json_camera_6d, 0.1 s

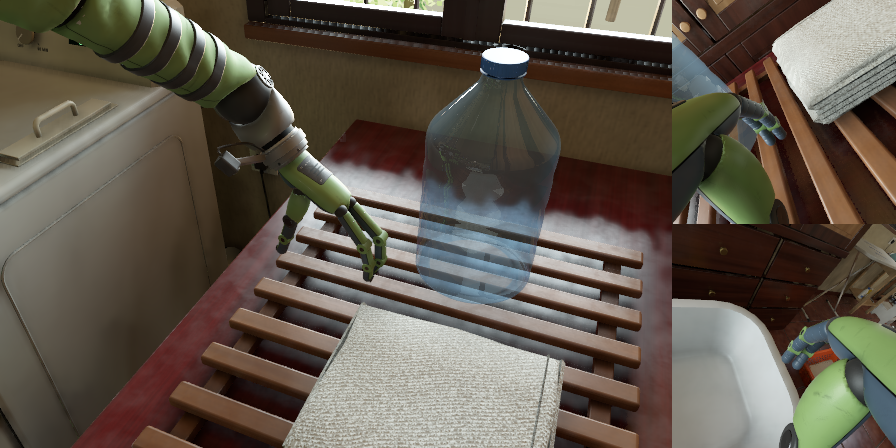R -508 508 63, 2 80 60, 37 56 -74, 118, tips 15 -28 141, 23 110 144, 6 110 144. L -16 48 819, 5 81 59, -91 -21 37, 118, tips 15 27 141, 23 -110 144, 6 -110 144. Camera 1372, -2 -80 -60
{"right": {"position": [-0.508, 0.508, 0.063], "rotation": [0.930, -0.234, 0.283, 0.367, 0.558, -0.744], "gripper": 0.118, "thumb": [0.015, -0.028, 0.141], "index": [0.023, 0.110, 0.144], "middle": [0.006, 0.110, 0.144]}, "left": {"position": [-0.016, 0.048, 0.819], "rotation": [-0.420, 0.548, -0.723, -0.906, -0.210, 0.368], "gripper": 0.118, "thumb": [0.015, 0.027, 0.141], "index": [0.023, -0.110, 0.144], "middle": [0.006, -0.110, 0.144]}}

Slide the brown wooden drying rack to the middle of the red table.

{"right": {"position": [-0.508, 0.508, 0.063], "rotation": [0.930, -0.234, 0.282, 0.367, 0.558, -0.745], "gripper": 0.118, "thumb": [0.015, -0.028, 0.141], "index": [0.023, 0.110, 0.144], "middle": [0.006, 0.110, 0.144]}, "left": {"position": [0.003, 0.065, 0.829], "rotation": [-0.396, 0.563, -0.726, -0.916, -0.191, 0.352], "gripper": 0.118, "thumb": [0.015, 0.027, 0.141], "index": [0.023, -0.110, 0.144], "middle": [0.006, -0.110, 0.144]}}
